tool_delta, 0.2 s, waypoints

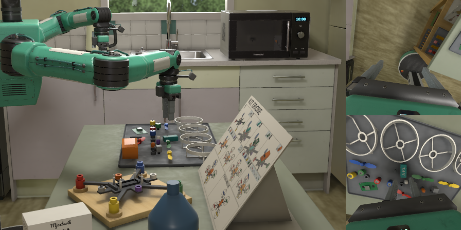R -19 452 1803, -1 100 -1, 46 0 -89, 32. L -318 318 2283, 0 100 0, 25 0 -97, 110. Base. Camera 1341, 0 24 97, 100 1 0

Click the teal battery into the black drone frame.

R501501509500501516500 L500500500 B500500500
